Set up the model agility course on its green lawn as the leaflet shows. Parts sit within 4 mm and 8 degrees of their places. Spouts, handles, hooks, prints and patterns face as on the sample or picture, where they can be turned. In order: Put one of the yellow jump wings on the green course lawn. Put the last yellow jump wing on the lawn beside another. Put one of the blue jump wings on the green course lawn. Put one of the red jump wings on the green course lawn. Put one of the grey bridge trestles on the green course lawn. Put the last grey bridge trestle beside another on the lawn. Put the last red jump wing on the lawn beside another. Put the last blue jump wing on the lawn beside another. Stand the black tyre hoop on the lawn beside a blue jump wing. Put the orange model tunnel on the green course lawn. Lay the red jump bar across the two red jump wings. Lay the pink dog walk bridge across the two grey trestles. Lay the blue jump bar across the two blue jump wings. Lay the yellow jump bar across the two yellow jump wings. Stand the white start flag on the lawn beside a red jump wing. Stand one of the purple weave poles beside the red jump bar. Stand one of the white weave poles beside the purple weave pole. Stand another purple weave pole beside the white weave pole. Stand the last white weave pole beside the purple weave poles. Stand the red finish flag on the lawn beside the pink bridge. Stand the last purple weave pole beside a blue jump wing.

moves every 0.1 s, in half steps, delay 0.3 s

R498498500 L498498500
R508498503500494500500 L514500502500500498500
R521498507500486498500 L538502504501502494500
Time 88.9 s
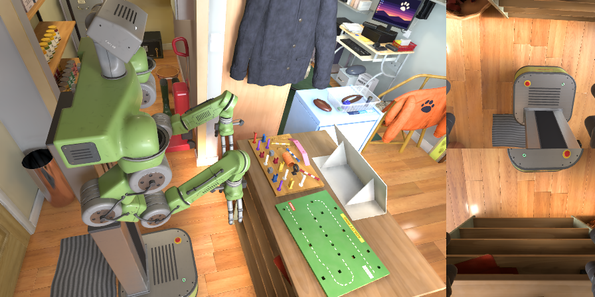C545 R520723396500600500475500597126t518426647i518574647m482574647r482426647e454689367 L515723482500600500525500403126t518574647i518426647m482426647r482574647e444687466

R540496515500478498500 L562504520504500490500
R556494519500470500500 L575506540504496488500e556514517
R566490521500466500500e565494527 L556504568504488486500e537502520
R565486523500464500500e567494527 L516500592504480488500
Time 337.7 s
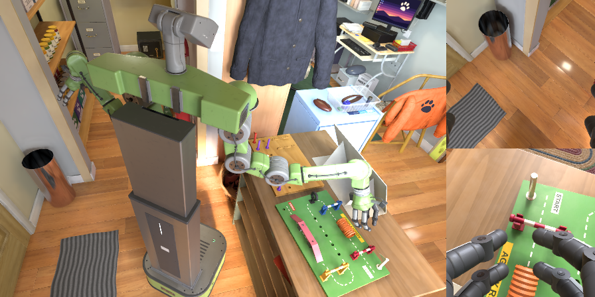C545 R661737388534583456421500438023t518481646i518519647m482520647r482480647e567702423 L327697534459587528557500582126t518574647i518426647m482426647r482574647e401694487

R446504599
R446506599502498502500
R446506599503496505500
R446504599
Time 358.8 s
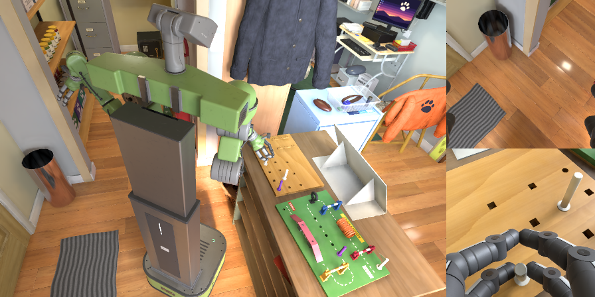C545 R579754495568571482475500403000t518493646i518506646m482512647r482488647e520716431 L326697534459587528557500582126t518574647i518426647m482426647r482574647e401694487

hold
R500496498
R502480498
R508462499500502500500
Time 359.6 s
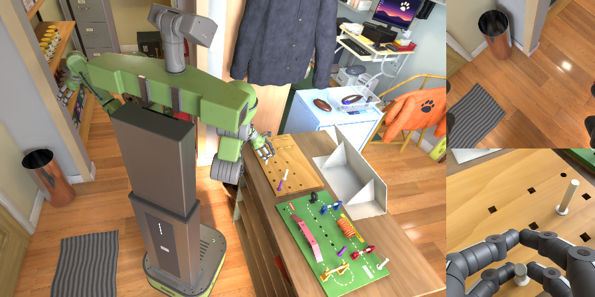C545 R580750495568571482474500403000t518493646i518506646m482512647r482488647e520715432 L326697534459587528557500582126t518574647i518426647m482426647r482574647e401694487

R607480475500516500500
R604482460500514500500
R592484442500514498500
R582484428500514498500
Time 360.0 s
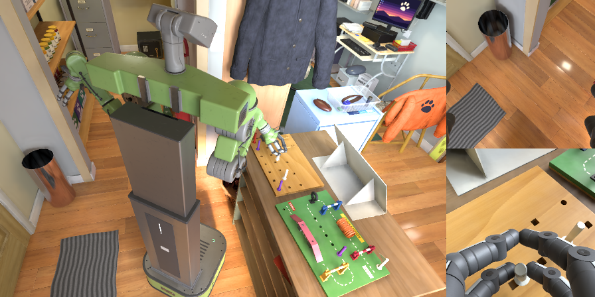C545 R597743494566571475464500407000t518493646i518506646m482512647r482488647e525713441 L326697534459587528557500582126t518574647i518426647m482426647r482574647e401694487

R574486419500512500500
R571486412500512500500
R567486409500512498500
R564486407500512498500
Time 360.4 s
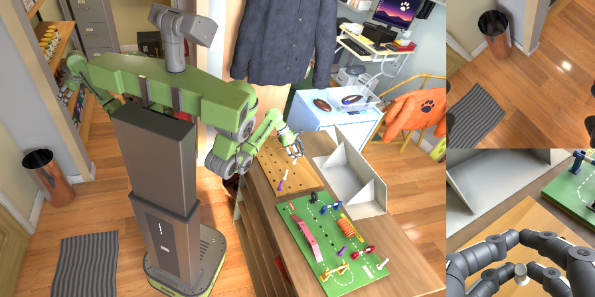C545 R617739483563571468454500411000t518493646i518506646m482512647r482488647e531713445 L326697534459587528557500582126t518574647i518426647m482426647r482574647e401694487

R558488406500512498500
R550488403500512500500
R543486397500512500500
R535486394498512498500
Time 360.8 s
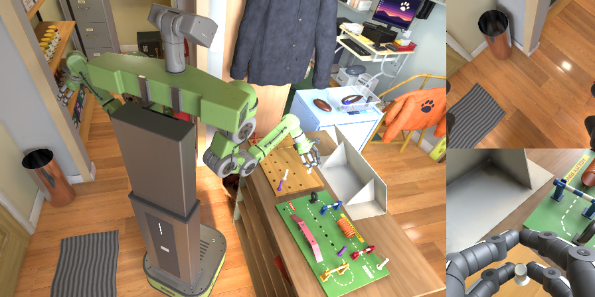C545 R631737465560571463447500415000t518493646i518506646m482511647r482488647e535712442 L326697534459587528557500582126t518574647i518426647m482426647r482574647e401694487

R527486393498510498500
R519486392500512500500
R515484391500512500500
R511486390498512500500
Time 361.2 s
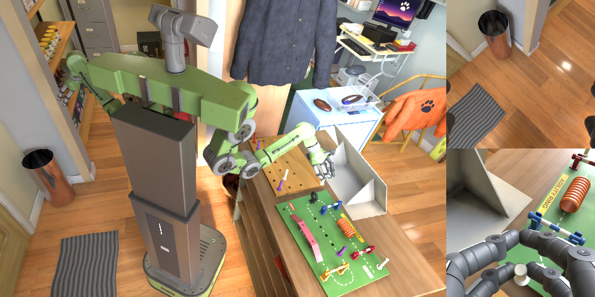C545 R640734444556571458440500420000t518493646i518506646m482511647r482488647e539712439 L326697534459587528557500582126t518574647i518426647m482426647r482574647e401694487

R506486389498514500500
R497484390500514498500
R485482392500516498500
R477482393500516500500
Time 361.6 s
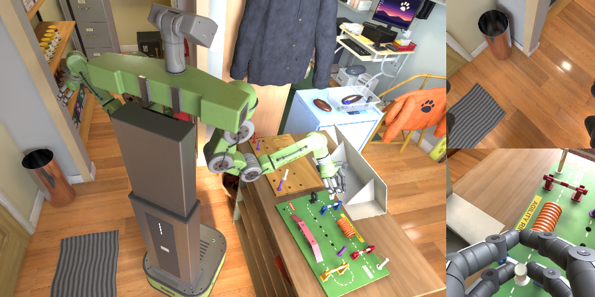C545 R644731421552571453433500425000t518493646i518506646m482511647r482488647e540712434 L326697534459587528557500582126t518574647i518426647m482426647r482574647e401694487

R474482395498516500500
R476486395498516500500
R485508406498516500500
R492538424500514500500
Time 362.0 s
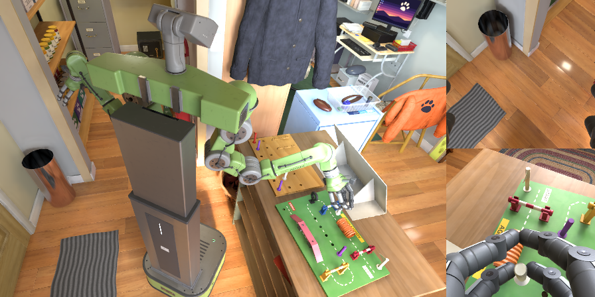C545 R642728398548571448426501433000t518493646i518506646m482511647r482488647e540711430 L327697534459587528557500582126t518574647i518426647m482426647r482574647e401694487

R495576455500510502500
R499594484
R500588500498500500500
R499564504
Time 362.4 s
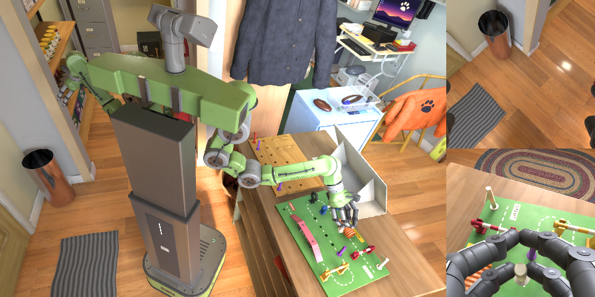C545 R638730379542571443419500441000t518493646i518506646m482511647r482488647e541712426 L326697534459587528557500582126t518574647i518426647m482426647r482574647e401694487

R500534502
R500512500
hold
hold
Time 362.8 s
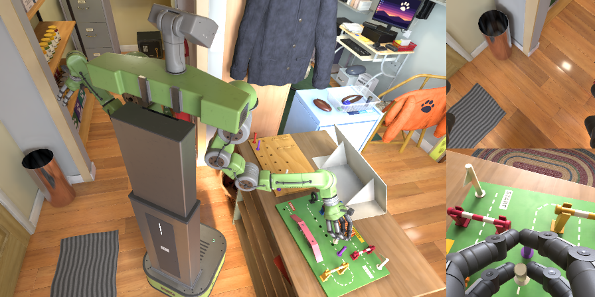C545 R638747377540571442418499443000t518493646i518506646m482511647r482488647e538717426 L327697534459587528557500582126t518574647i518426647m482426647r482574647e401694487

R500506500504500501500
R502512500
R500516498504500501500
R500518498
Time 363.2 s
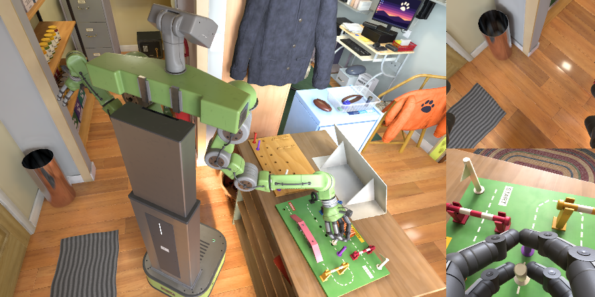C545 R638748377540571442418500443000t518493646i518506646m482511647r482488647e538717426 L326697534459587528557500582126t518574647i518426647m482426647r482574647e401694487

Rt500502499
R500504500
hold
hold
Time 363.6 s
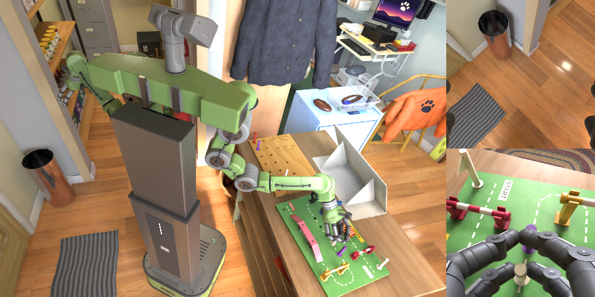C545 R638752377540572444418501443000t518493646i518506646m482511647r482488647e538717426 L326697534459587528557500582126t518574647i518426647m482426647r482574647e401694487

hold
hold
Rt500501499i500498499m500494497r500506497
Rt500496500i500504500m500498498r500502498
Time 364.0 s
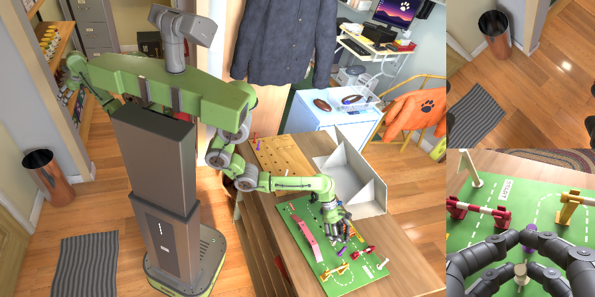C545 R638752377540572444418501443000t518493646i518506646m482511647r482488647e538717426 L326697534459587528557500582126t518574647i518426647m482426647r482574647e401694487

Rt500492500i500510500m500504499r500496499
Rt500491501i500511501m500506500r500495500
Rr500495500
hold
R500490500m500501500r500499500
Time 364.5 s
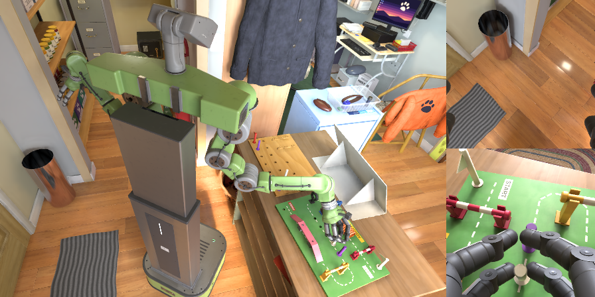C545 R638752377540572444418501443004t518489646i518509646m482513646r482487646e538717426 L326697534459587528557500582126t518574647i518426647m482426647r482574647e401694487

R498476500
R498466500
R500462500
R500470500
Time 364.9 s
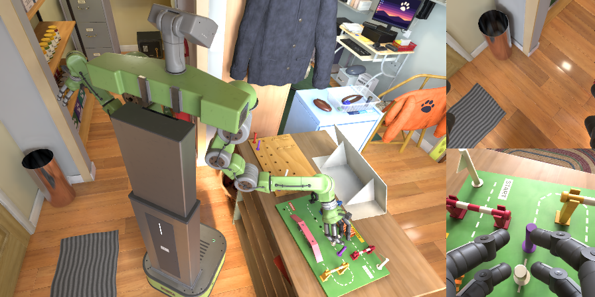C545 R638751377540572444418501443018t518483647i518517647m482517647r482483646e538717426 L326697534459587528557500582126t518574647i518426647m482426647r482574647e401694487

R500484500
hold
hold
Rt500506500i500495500m500495500r500505500
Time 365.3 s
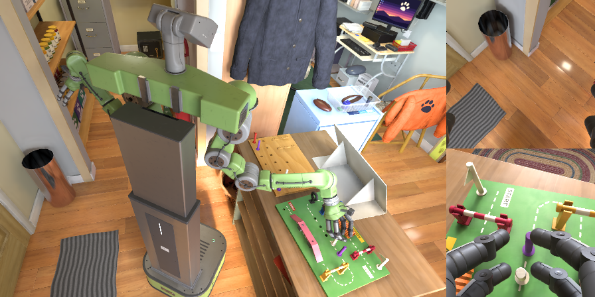C545 R638745377540572444418501443018t518483647i518517647m482517647r482483646e539716426 L326697534459587528557500582126t518574647i518426647m482426647r482574647e401694487

hold
Rt500506500i500495500m500495500r500505500
R500500500t500506500i500495500m500495500r500505500
Rt500505500i500495500m500495500r500505500
Rt500506500i500495500m500495500r500505500
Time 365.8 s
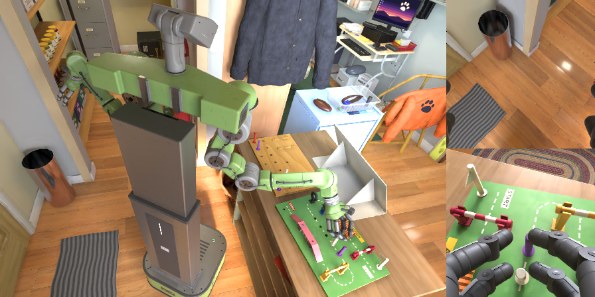C545 R638744377540572444418501443011t518487647i518514647m482514647r482486647e539716426 L326697534459587528557500582126t518574647i518426647m482426647r482574647e401694487

Ri500495500m500494500r500505500
Rt500501499i500498499m500498499r500501499
R500506498t500509496i500487494m500488495r500511495
R500518498t500505498i500493497m500494497r500506498
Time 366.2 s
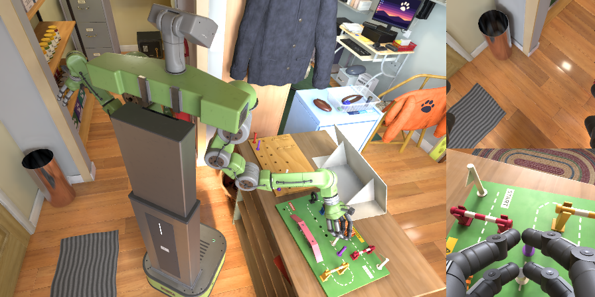C545 R638744377540572444418501443000t518494647i518509647m482509647r482491647e539716426 L326697534459587528557500582126t518574647i518426647m482426647r482574647e401694487

R501526496m500495498
R503530496
R502526498r500505498
R500522500t500504498m500496498r500504498
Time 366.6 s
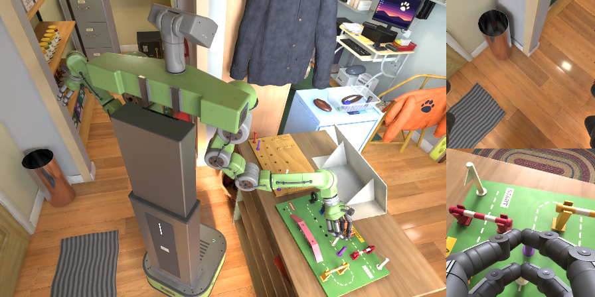C545 R638745377540572444418501443000t518495647i518507647m482505646r482493646e539716426 L326697534459587528557500582126t518574647i518426647m482426647r482574647e401694487

hold
R500522498
Ri500494498m500496499
R500510498r500503499
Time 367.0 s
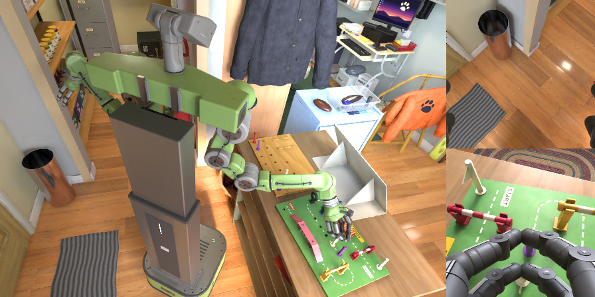C545 R638747377541571443418501443000t518495647i518507647m482506646r482494646e539716426 L326697534459587528557500582126t518574647i518426647m482426647r482574647e401694487

R500492498
R501468504t500502498i500496498m500498499r500502499
R504442515500498500500t500495499i500503499m500504500r500496500
R503442543500496500500t500488500i500510500m500511501r500489501
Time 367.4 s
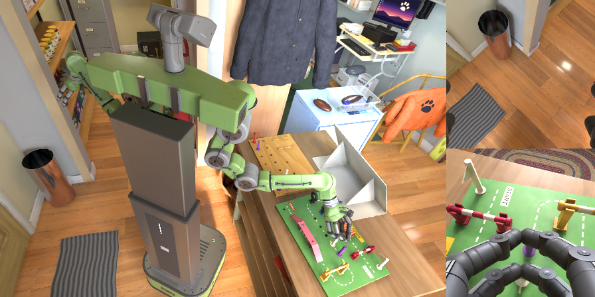C545 R638747377541572444418501443000t518495647i518507647m482506645r482494646e539716426 L326697534459587528557500582126t518574647i518426647m482426647r482574647e401694487

R506462578502492502500t500487500i500512500m500513501r500487501
R508486603503488505500r500491501
R511498611505486505500m500505500
R511504611505488505500m500501500
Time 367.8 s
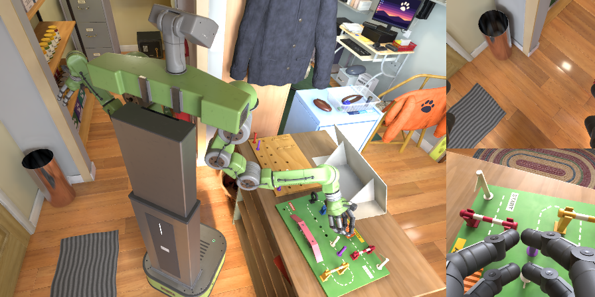C545 R639738381541572444419501441005t518490646i518510646m482510646r482490646e540714427 L327697534459587528557500582126t518574647i518426647m482426647r482574647e401694487

R511506611505488505500
R507504610505486505500t500501500i500499500m500499500r500501500
R498504611505486505500
R491504610505486505500
